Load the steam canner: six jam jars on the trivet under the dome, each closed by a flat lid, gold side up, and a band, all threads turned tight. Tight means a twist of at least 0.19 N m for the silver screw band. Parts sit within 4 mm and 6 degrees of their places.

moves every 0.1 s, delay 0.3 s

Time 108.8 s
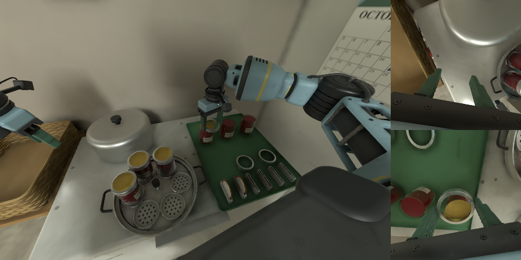C542 R514596362500600500418500442071e583544328 L389576320505598517595500469058e378519235

R498510503
R500510500
R500510500500504500500
R500507500500523500500
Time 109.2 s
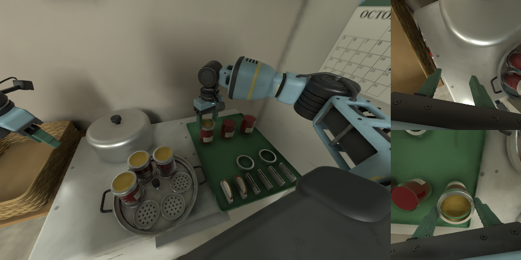C542 R512599366500600500418500442071e579544329 L389576320505598517595500469058e378519235

R500504500500543500500
R501505500500552501500e501500500
R501505500500554501500e501499500
R500505500499555500500e500501500
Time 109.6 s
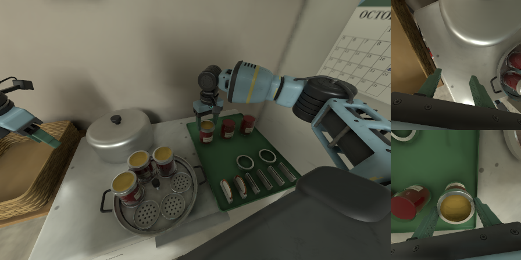C542 R512601366500600500404501473071e579546329 L389576320505598517595500469058e378519235

R500505500499555501500e501502500
R500505500500555501500e501502500
R500505500500555501500e501502500
R500505500500555501500e501502500
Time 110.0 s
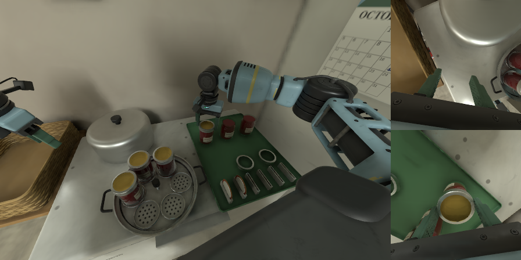C542 R512601366501600500414500552071e579545329 L389576320505598517595500469058e378519235

R500505500500555501500e501502500
R500505500500555501500e501502500
R500505500500554501500e501502500
R500505500500554500500e500502500
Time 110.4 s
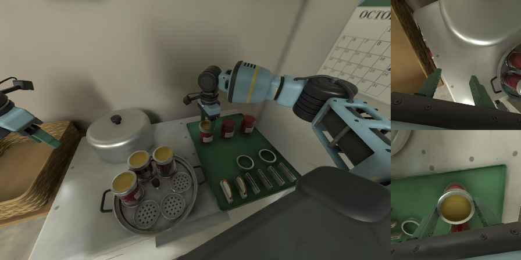C542 R512602366501600500481500598071e579545329 L389576320505598517595500469058e378519235

R500505500500555500500e500502500
R500505500500555500500e500502500
R500505500500555500500e500502500
R500505500500555500500e500502500
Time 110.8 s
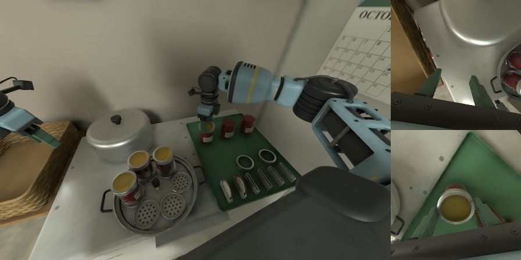C542 R512602366500600500559500581071e579545329 L389576320505598517595500469058e378519235

R500505500500554500500e500502500
R500505500500554501500e501502500
R500505500500555501500e501502500
R500505500499555501500e501502500
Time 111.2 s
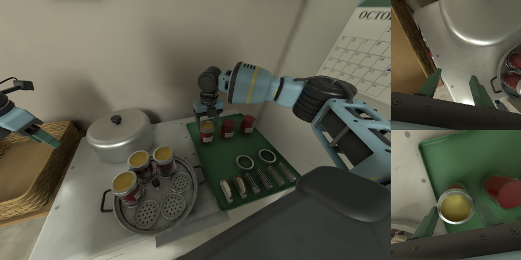C542 R512602366501600500599499512071e579545330 L389576320505598517595500469058e378519235

R500505500499555501500e501502500
R500505500500555501500e501502500
R500505500500555501500e501502500
R500505500500555501500e501502500
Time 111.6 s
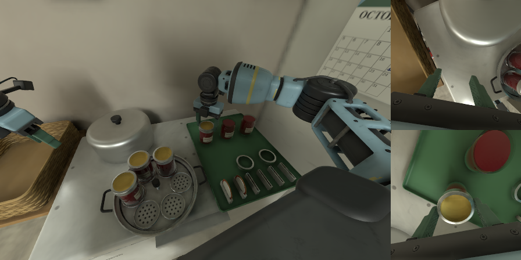C542 R512602366501600500576499435071e579545329 L389576320505598517595500469058e378519235

R500504500500551500500e500502500
R500502500500531500500e500501500
R500501500500511500510
R500500500
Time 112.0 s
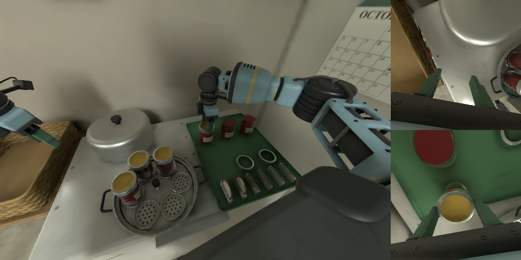C542 R512602366501600500505500400071e579545329 L389576320505598517595500469058e378519235

hold
hold
R500500500501497500500
R500500500501483500500
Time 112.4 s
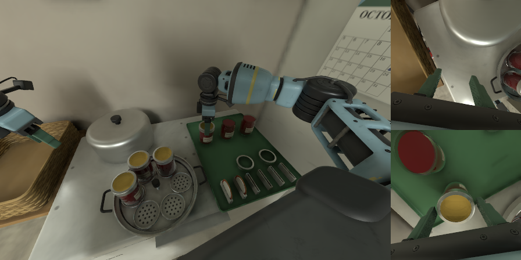C542 R512603366501600500496500400081e579545329 L389576320505598517595500469058e378519235

R500500500500466500500
R500500500499454500500e500499500
R500500500500447500500
R500500500500444500500
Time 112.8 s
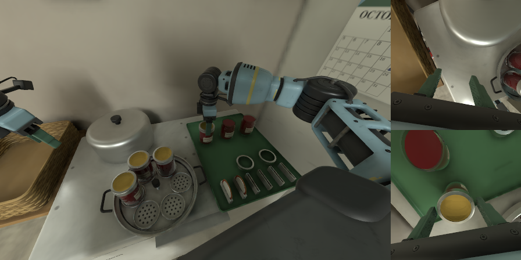C542 R512602366500600500522500403081e579546329 L389576320505598517595500469058e378519235

R501501500500443500500e500499500
R500500500500443500500
R500500500501445500500
R500501500500450499500
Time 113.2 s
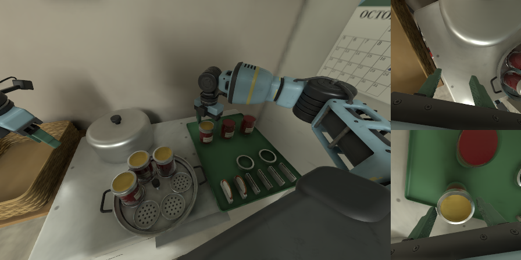C542 R512603366500600500587500451081e579546329 L389576320505598517595500469058e378519235

R500500500500458499500e499498500
R500500500500476500500
R500500500500492500460
R500500500500499500460
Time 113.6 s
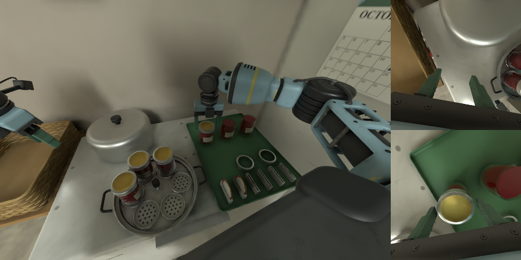C542 R512603366501600500597499524081e579546329 L389576320505598517595500469058e378519235

R500500500500500500460
R500500500500500500490
R500500500500500500490
R500502500500500500490
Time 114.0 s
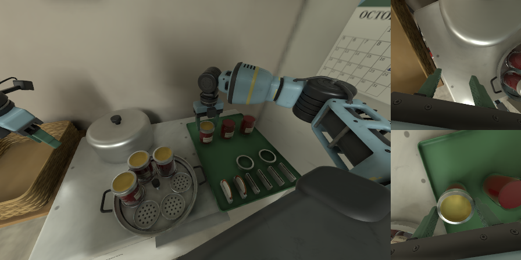C542 R512603366500600500595500531071e579546329 L389576320505598517595500469058e378519235

R500504500
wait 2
R500505500500503500500
R500507500500514500500
R500510500500527500500
R500511500499534501500
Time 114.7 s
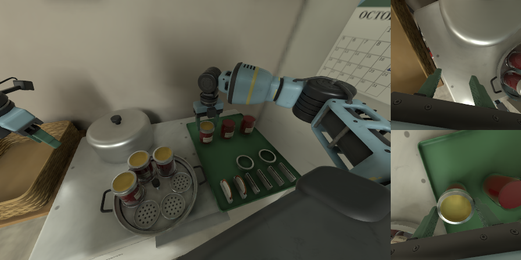C542 R512603366500600500596500530071e579546329 L389576320505598517595500469058e378519235

R500513500499536501500
R500513500499532500500
R500512500499526500500
R500511500499523501500
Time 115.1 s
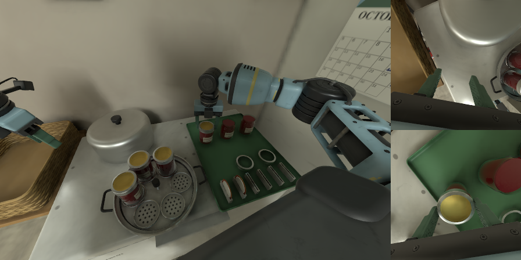C542 R512603367500600501599500484071e579547330 L389576320505598517595500469058e378519235

R500512500499523501500
R500513500499523501500
R501513500499522501500
R501514499499517500500
